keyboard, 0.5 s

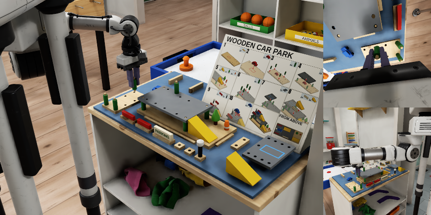R -134 641 1347, 0 100 -1, -73 -1 -69, 17. Base. Camera 757, -2 49 87, 100 4 0

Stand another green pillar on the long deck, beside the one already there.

> d104 r18 w8 x17
